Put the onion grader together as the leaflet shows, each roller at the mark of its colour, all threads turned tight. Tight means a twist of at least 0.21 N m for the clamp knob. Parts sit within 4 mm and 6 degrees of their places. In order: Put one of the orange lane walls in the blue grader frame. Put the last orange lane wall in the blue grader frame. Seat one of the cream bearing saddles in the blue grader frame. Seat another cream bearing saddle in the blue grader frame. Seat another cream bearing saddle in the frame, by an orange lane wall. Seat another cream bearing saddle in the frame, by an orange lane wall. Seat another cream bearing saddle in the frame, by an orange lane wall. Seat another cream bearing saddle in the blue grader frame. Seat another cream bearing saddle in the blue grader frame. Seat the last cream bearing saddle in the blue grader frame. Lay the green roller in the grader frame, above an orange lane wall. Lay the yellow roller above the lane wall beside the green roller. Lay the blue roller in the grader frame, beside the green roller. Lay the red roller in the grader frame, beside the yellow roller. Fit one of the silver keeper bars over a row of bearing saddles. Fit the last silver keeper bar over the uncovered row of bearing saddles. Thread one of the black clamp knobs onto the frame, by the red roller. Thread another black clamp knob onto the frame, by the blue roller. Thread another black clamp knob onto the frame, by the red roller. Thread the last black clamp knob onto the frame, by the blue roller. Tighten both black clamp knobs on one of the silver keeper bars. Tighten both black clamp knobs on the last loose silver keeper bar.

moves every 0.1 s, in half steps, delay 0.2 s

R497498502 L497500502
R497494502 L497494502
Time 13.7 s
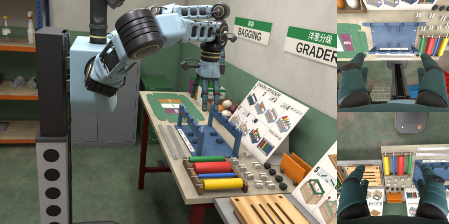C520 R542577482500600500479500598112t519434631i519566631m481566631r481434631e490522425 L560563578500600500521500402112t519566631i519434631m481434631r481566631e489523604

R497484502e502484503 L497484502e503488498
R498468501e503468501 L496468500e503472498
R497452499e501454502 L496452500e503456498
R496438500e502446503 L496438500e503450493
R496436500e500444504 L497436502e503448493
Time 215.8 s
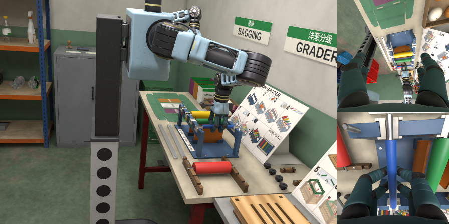C520 R570629548501600500481501598000t518494628i519503629m481504628r481495629e575547477 L542567643500592461600500500112t519566631i519434631m481434631r481566631e468540664

R498512497
R498522497
R498522497
hold
hold
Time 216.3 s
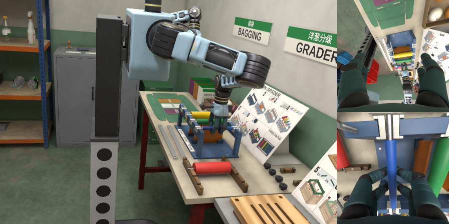C520 R570632548501600500481500598000t518494628i519503629m481504629r481495629e575548477 L542567643500592461600500500112t519566631i519434631m481434631r481566631e468540664

hold
Ri500468475
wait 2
R499490498
R499480498t500519490i500471479m500471479r500530479
R498472497t500513493i500479486m500479486r500522486
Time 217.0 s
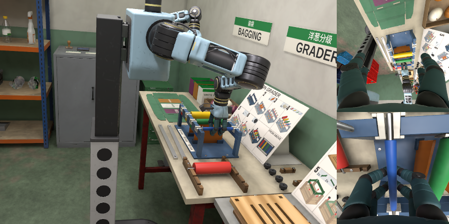C520 R570633548501600500481501598000t518494628i519503629m481504629r481495629e575548477 L542567643500592461600500500112t519566631i519434631m481434631r481566631e468540664

R498470497
Rt501520487i500469475m500469476r500532475
R499488498
R499494498i500468475
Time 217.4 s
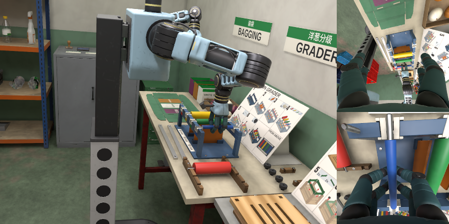C520 R570629547501600500481500598000t518494628i519503629m481505629r481495629e575546476 L542567643500592461600500500112t519566631i519434631m481434631r481566631e468540664

Rt500521488m500468476r500533475
hold
hold
hold
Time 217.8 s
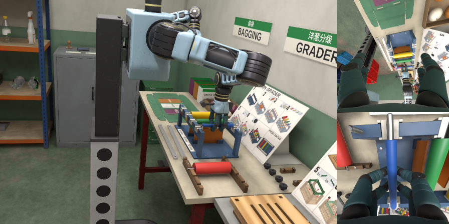C520 R570628548501600500481500598000t519494628i519503629m481504629r481495629e575546476 L542567643500592461600500500112t519566631i519434631m481434631r481566631e468540664

R499496498
hold
R499496498500498500500
R499502498
R499506498
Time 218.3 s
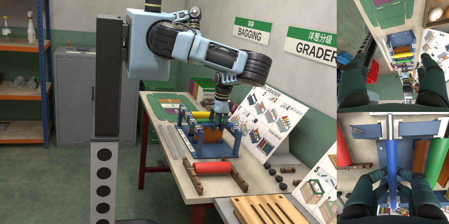C520 R570627548501600500480501598000t519494628i519503629m481504629r481495629e575546476 L542567643500592461600500500112t519566631i519434631m481434631r481566631e468540664

hold
R499504498
hold
hold
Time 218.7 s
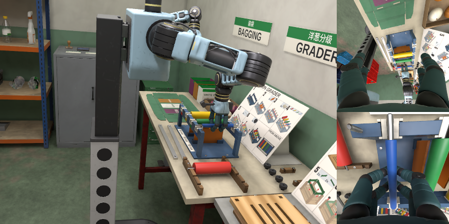C520 R570628548500600499480501598000t519494628i519503629m481504629r481495629e575547476 L542567643500592461600500500112t519566631i519434631m481434631r481566631e468540664

hold
R498506497
R498514497
R498518497
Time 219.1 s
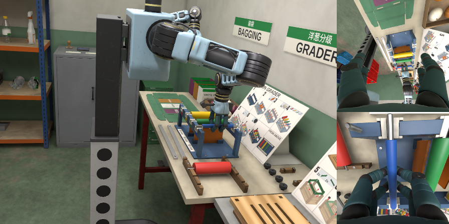C520 R570629548500600499480501598000t519494628i519503629m481504629r481495629e575547476 L542567643500592461600500500112t519566631i519434631m481434631r481566631e468540664

R499518498
R499512498
hold
R498502497
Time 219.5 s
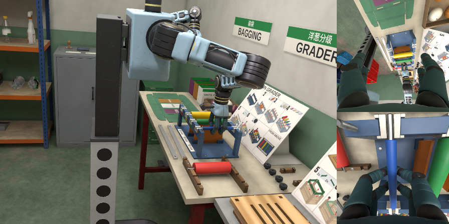C520 R570632548500600499480501598000t519494628i519503629m481504629r481495629e575548477 L542567643500592461600500500112t519566631i519434631m481434631r481566631e468540664

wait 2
Rr500533475
Rt500521488i500468476r500532476
Rt500513493i500478485m500478486r500523485
Rt500496499i500500497m500500497r500501497
Rt500484503i500517502m500516502r500484502
Rt500484502i500519502m500518502r500483502
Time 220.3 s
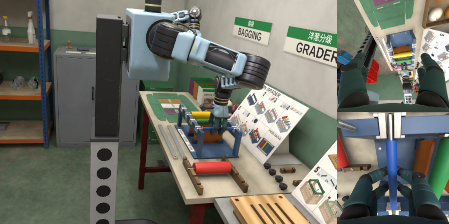C520 R570632548501600499480501598000t519493629i519504629m481505629r481494629e575549477 L542567643500592461600500500112t519566631i519434631m481434631r481566631e468540664

Rt500488502r500485502
hold
hold
hold
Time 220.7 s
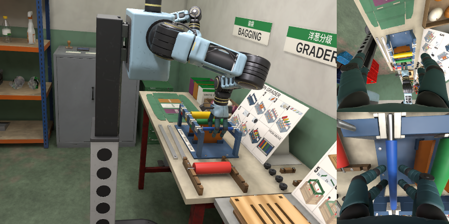C520 R570632548501600499480501598028t519478631i519522631m481522631r481479631e575549477 L542567643500592461600500500112t519566631i519434631m481434631r481566631e468540664

hold
R499476498
R499448498
R499420498
R498406497e507450486
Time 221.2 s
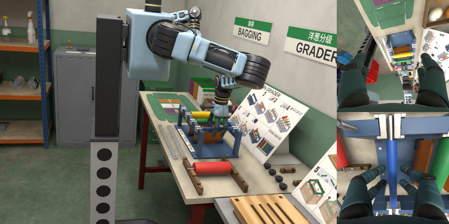C520 R570629548500600500480501598029t519477631i519523631m481523631r481477631e575547476 L542567643500592461600500500112t519566631i519434631m481434631r481566631e468540664

R498412497
R496428498
R496456498
R499478498
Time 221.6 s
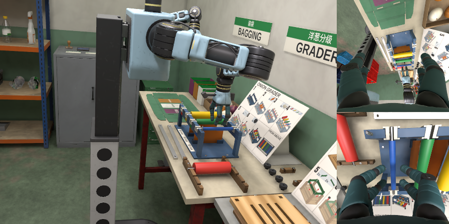C520 R570614548501600500480500598029t519477631i519523631m481523631r481477631e576540474 L541567643500592461600500500112t519566631i519434631m481434631r481566631e468539664

hold
hold
hold
hold
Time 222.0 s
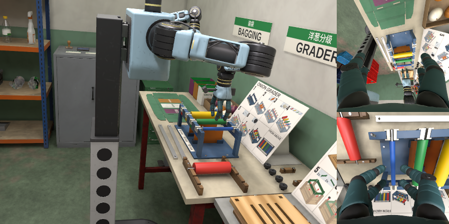C520 R570612548500600500480501598029t519477631i519523631m481523631r481477631e576539474 L542567643500592461600500500112t519566631i519434631m481434631r481566631e468539664

B498503500
B493511500
B486523500
B479535500
B474544500
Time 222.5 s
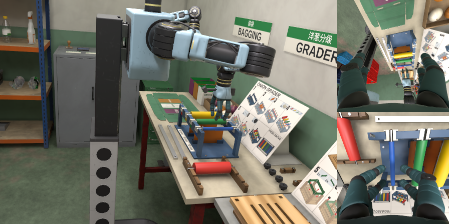C520 R567613550500600500480500598029t519477631i519523631m481523631r481477631e572539478 L539567646500592461600500500112t519566631i519434631m481434631r481566631e464540668

B471550500
B469552500
B470550500
B473545500
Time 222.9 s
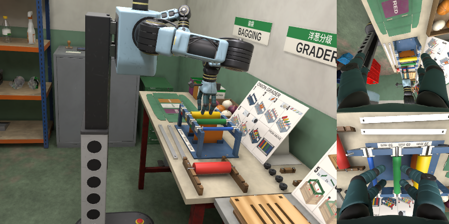C520 R552612567501600499480501598029t519477631i519523631m481523631r481477631e556539496 L523567663500592461600500500112t519566631i519434631m481434631r481566631e448540685

B477538501
B483528501
B490517500
hold
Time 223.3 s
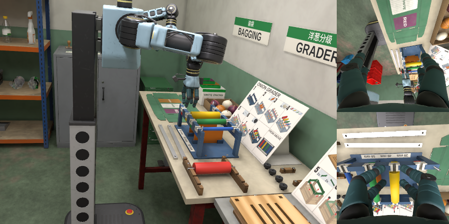C520 R536612584501600499480501598029t519477631i519523631m481523631r481477631e542539510 L507567680500592461600500500112t519566631i519434631m481434631r481566631e435539700

hold
hold
hold
hold
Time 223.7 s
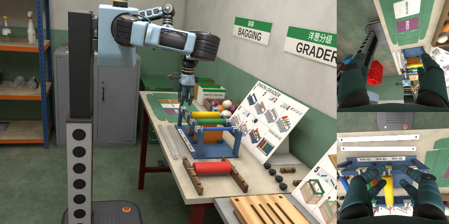C520 R536612585500600500480500598029t519477631i519523631m481523631r481477631e541539511 L507567680500592461600500500112t519566631i519434631m481434631r481566631e434539701

hold
hold
hold
hold
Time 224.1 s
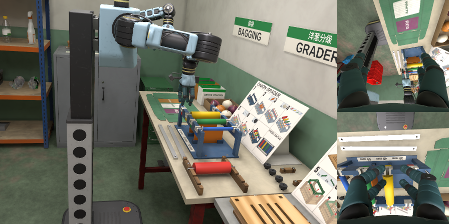C520 R535612586501600499480501598029t519477631i519523631m481523631r481477631e541539511 L506567681500592461600500500112t519566631i519434631m481434631r481566631e433540701

R504482481t500490500i500510500m500510500r500490500
R510462460t500487500i500513500m500513500r500487500
R522452422r500488500
R534454386t500494500
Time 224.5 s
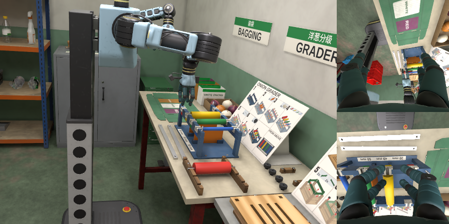C520 R536611584501600500480501598038t519473631i519527631m481527631r481473631e541537509 L507567681500592461600500500112t519566631i519434631m481434631r481566631e433540701

R543464356500498500500
R548474341e436478356
R551488335e422486362
R551500335e412492373
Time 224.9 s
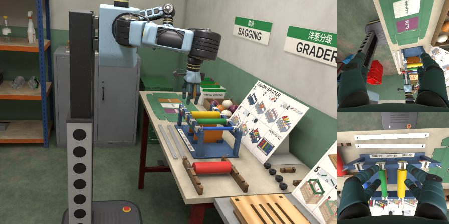C520 R542604566501600500479500598055t519464631i519535631m481535631r481464631e534533487 L507567681500592461600500500112t519566631i519434631m481434631r481566631e433539701

R549514336e406500389
R549526336498498501500
R549544338
R546562342
